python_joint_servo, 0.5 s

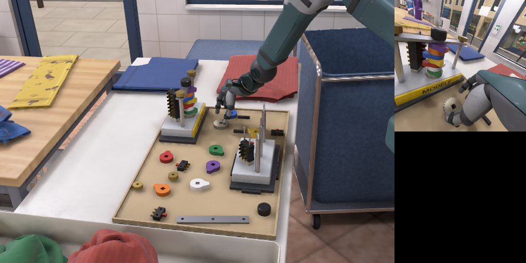R joints 75 55 94 -11 34, 255 -626 47, 36 -8 -93, -20 -98 0, 35, tips 15 12 125, 15 81 126, 7 44 74. Torso joints 695. Base. Camera 932 547 805, -38 -77 -52, -88 48 -5
arm.servo_j([1.317, 0.965, 1.642, -0.200, 0.588])
arm.gripper.move(0.035)
arm.move_thumb(0.015, 0.012, 0.125)
arm.move_index(0.015, 0.081, 0.126)
arm.move_middle(0.007, 0.044, 0.074)
torso.move(0.695)
base.move(0.000, 0.000, 0.000)

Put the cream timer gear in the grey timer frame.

arm.servo_j([1.317, 1.025, 1.617, -0.235, 0.588])
arm.move_thumb(0.016, 0.012, 0.125)
arm.move_index(0.015, 0.082, 0.126)
